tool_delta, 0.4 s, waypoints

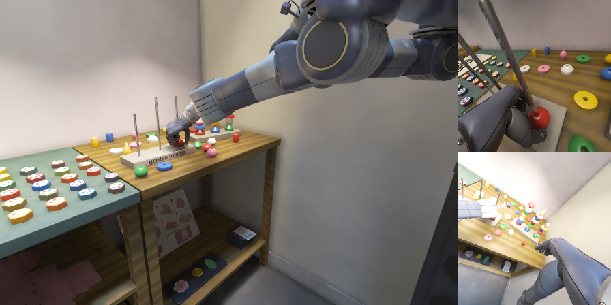R 178 -1 892, 0 100 0, -58 0 81, 96, tips 15 -12 123, 21 106 124, 4 106 125, -13 107 122, -28 104 102. L -211 284 959, -4 93 37, 99 0 10, 31, tips 16 -14 124, 14 -75 126, 6 -45 63, -10 -43 56, -22 -42 51. Base. Camera 1172, 0 32 95, 100 -1 0

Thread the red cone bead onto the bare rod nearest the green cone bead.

R500500500500500500500 L483510483500500499514t500512500i500486500m500501505r500501504l500502502
